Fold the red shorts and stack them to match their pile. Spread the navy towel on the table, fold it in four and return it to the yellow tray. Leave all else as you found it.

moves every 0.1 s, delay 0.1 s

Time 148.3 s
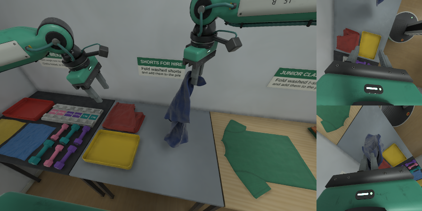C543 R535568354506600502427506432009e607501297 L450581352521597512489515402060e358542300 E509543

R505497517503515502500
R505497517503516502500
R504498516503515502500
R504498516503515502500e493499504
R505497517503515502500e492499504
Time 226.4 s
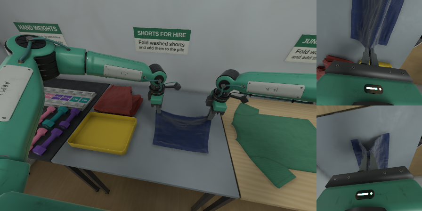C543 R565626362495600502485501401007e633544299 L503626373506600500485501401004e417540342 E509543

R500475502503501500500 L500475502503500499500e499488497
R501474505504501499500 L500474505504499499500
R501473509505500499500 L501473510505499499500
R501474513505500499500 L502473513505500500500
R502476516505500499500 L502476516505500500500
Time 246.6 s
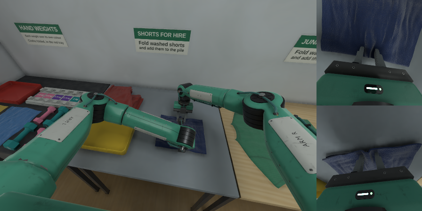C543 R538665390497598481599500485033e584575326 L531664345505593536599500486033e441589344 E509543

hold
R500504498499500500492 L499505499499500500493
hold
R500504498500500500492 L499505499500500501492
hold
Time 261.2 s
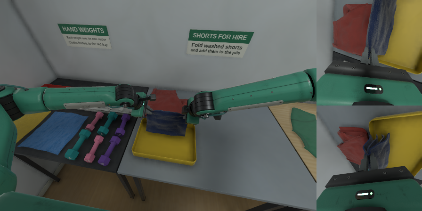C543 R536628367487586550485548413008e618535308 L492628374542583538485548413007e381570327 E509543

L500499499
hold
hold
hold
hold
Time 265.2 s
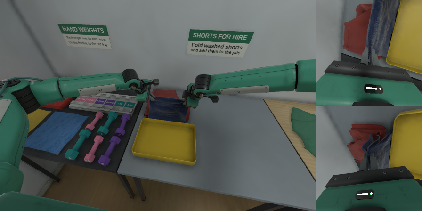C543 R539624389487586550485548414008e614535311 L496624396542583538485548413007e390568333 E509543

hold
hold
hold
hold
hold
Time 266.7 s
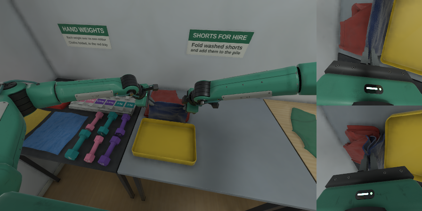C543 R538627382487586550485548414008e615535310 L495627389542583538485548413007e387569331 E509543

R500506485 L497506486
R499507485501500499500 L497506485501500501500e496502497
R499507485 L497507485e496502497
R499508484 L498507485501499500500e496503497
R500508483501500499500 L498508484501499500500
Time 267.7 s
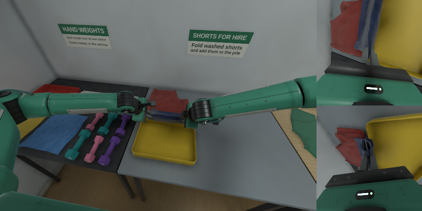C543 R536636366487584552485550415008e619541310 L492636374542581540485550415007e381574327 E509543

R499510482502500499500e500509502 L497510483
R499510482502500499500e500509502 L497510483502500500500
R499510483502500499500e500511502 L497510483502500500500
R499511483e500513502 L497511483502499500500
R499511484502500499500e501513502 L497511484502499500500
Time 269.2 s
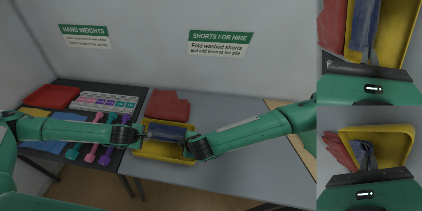C543 R532653344488581558486556418008e619560312 L489653351543578546485556418007e376588318 E509543

R500507489e496506502 L498507490
R500507489 L498506490
R500506490 L498506490
R500506491 L498506491
R501505492 L499505492
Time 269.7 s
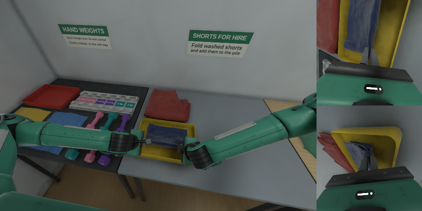C543 R531657339488581558486556418008e618564313 L488657346543578546486556418007e375591317 E509543

R501505492 L499504493
hold
hold
hold
hold
R502499500501500500504 L500499500501500500505
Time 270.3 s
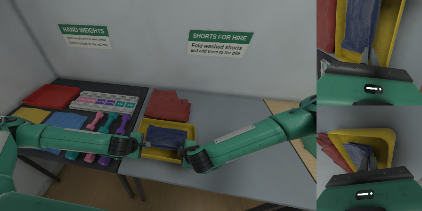C543 R531659336488581558486556418008e618566313 L488658344543578546486556418007e375592316 E509543

R502498501501500500514 L500498502501500500515
R502497502 L500497503
R501496503500500499510 L501495504500500500510
R501496504 L502496503
R500497503 L502496503
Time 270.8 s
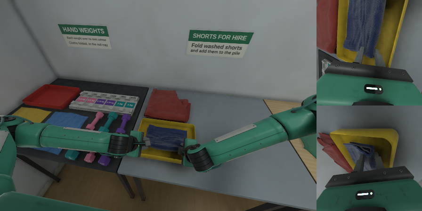C543 R532658338488581558486557419032e618565313 L488657345543578546486557419032e374591316 E509543

R501498501
L500498499
R500497496 L499497496
R500494494500500500503 L497495495500499500503
R501492492 L496493493
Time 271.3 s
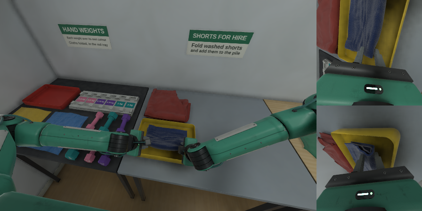C543 R532657338488581558486556419032e618564313 L488656345543578546486556419032e374591316 E509543

R501492491 L495492492
R501491490e501493500 L495491492
R501489491 L494490493
R501488492 L495488493
R502487493500500500504 L495487494500500500504
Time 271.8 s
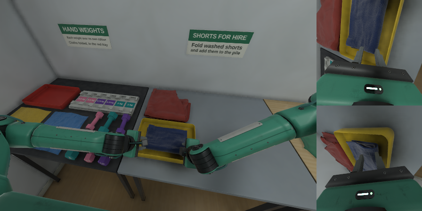C543 R532652334489581558486557419035e619561312 L485652342542578547486556418035e371589314 E509543

R503486494499500501500 L496486495499501501500e495488500
R504485495498500501506 L496485497498500501504e496485502
R505484496496500501500 L496484498496500501500
R505483497495500500504 L496483498495500501505
R504482497495500500500e505477494 L496482499495500501500
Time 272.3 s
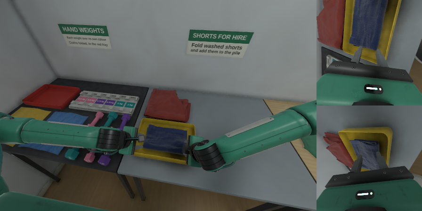C543 R534644332488583554485553416048e622555310 L482644341542580543485553416048e368583313 E509543

R504482498495500501505e507477492 L496482499495500500505
R505483498494500501500e509480490 L495482499495500500500
R506484497494500501504e509482489 L495483500494500501504
R506484497495500501500e509481489 L495483500494500501500
R506485498495500501505e506482490 L495484500495500501504
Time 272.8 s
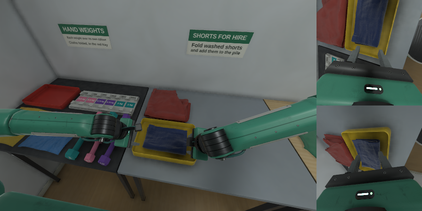C543 R537635331487588546485544411057e627544305 L479635341541585535485544411057e366575312 E509543

R507485499495500501500 L494485501495500501500
R507486499495500501503 L494486502495500501504
R507488499495500500500 L494488501495500501500
R507489500495500500503 L494488501496500501503
R506490500496500501500 L494490501496500500500
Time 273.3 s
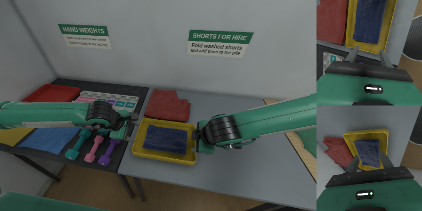C543 R540628331486592537484535408068e630536299 L476628342539588527484535408068e364569311 E509543

R506491499497500501500 L495490501497500500500
R506491499497500500500 L496491501497500500500
R505493500497500500500 L497493501498500501500
R502496500e500496498 L498496500
R501498499500500500503e500496499 L500498499499500500503
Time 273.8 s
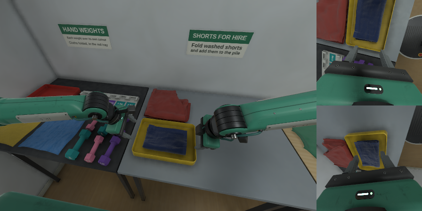C543 R543624331485593532484530406068e634532295 L474624343539589522484530406068e362566309 E509543

L500499499
L500499499500500500500
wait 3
R500500499
hold
R501500499
hold
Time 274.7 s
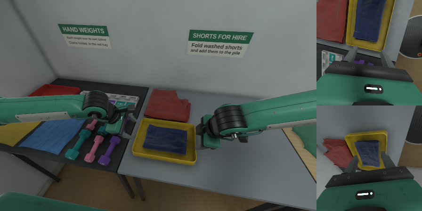C543 R543624331485593532484530406071e633531295 L474624343539590522484529406071e362566309 E509543

hold
hold
R504495497499500500503 L497496498500500500503
R508491495498500501508 L494491498499500500508
R511487493498500501500 L491487497498500500500
R514485493498500500507 L489485496497500501507
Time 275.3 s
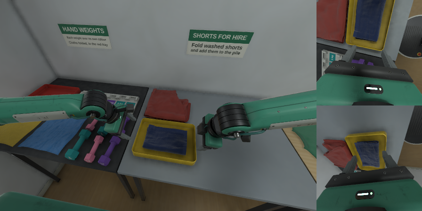C543 R544623331485594531484529406079e635530292 L473623343539590521484529406079e361565308 E509543

R516484492497500500500 L487483496497500501500
R517482492496500501508e514492476 L486482497497500501508
R517481491496500501500 L485481497496500500500
R518481490496500500507 L485480496496500500507
R518481490497500500500 L485480495497500501500
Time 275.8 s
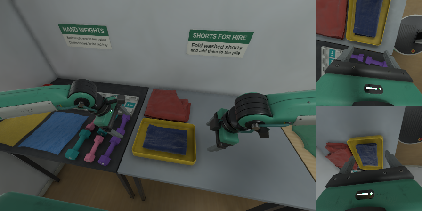C543 R553613327483595525483523404094e643527280 L465613341538591515484523404094e357562301 E509543

R518481491497500501506 L486481496497500501505
R517483492497500500500 L487483496496500501500
R515485493497500500503 L488484497497500500504
R512487494497500500500 L490487498498500500500e497494493
R509490495 L492490498498500500500
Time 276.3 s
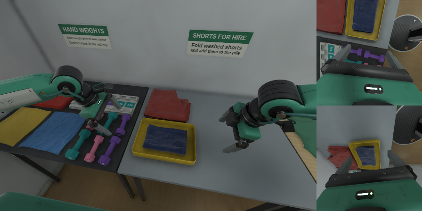C543 R562604323483596520483517403110e650527267 L458604340537592510484517403110e353559295 E509543

R505494497499499500500e501498495 L495494498
hold
L500499499
R500500499
hold
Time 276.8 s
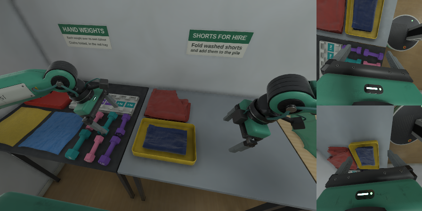C543 R565601322482597518484515402110e652527264 L455601340537593508484515403110e352558294 E509543

hold
hold
hold
hold
hold
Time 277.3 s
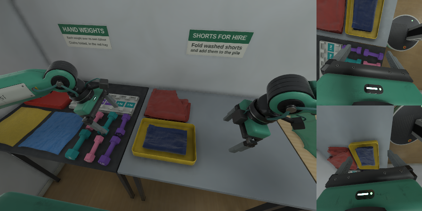C543 R565601322482597518484515402110e652527264 L455601340537593508484515403110e352558294 E509543

hold
hold
hold
hold
hold
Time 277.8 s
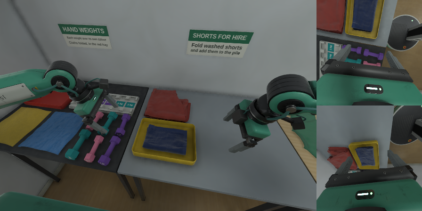C543 R565601322482597518484515402110e652527264 L455601340537593508484515403110e352558294 E509543

done
